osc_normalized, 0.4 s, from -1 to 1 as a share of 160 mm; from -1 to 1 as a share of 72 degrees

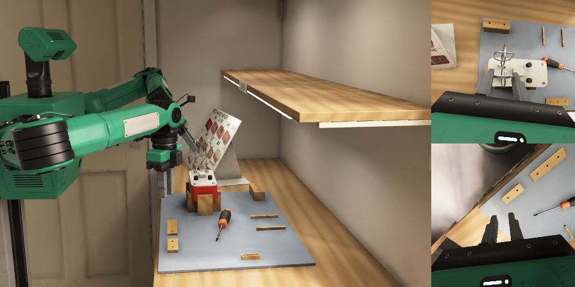R 467 -279 185, 0 1 -100, 42 91 1, 21. L 527 162 210, 57 -4 -82, -3 -100 2, 35. Base. Camera 595 -1499 577, 0 98 -21, 100 -1 -1

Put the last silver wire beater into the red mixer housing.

[0.000, 0.000, 0.000, 0.000, 0.000, 0.000, 0.62, -0.002, 0.005, 0.000, 0.000, 0.000, 0.000, 0.10, 0.000, 0.000, 0.000]
